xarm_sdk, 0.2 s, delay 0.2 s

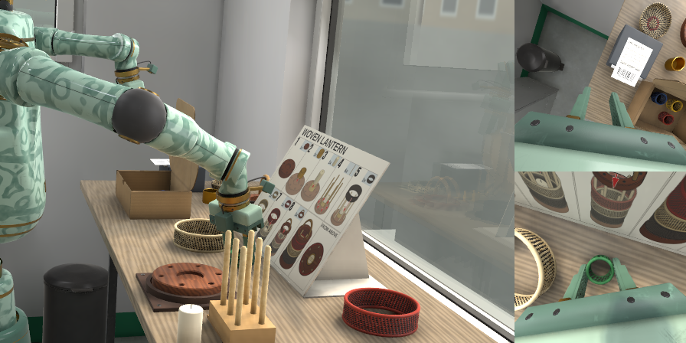R 535 -279 18, 22 12 -97, 51 -86 1, 44. L 425 447 181, 24 5 -97, 20 -98 0, 35. Base. Camera 53 -1768 535, 31 93 -21, 95 -30 8
right.set_servo_cartesian([535.4, -278.6, 18.3, 179.2, -14.6, 30.8])
right.set_gripper_position(340)
left.set_servo_cartesian([425.3, 447.0, 181.4, -179.8, -14.5, 11.5])
left.set_gripper_position(271)
base.move(0.0, 0.0, 0.0)

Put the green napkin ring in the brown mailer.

right.set_servo_cartesian([533.5, -276.4, 27.2, 179.2, -14.6, 30.8])
right.set_gripper_position(264)
left.set_servo_cartesian([425.2, 446.9, 181.4, -179.8, -14.5, 11.5])
base.move(0.0, -0.1, 0.0)
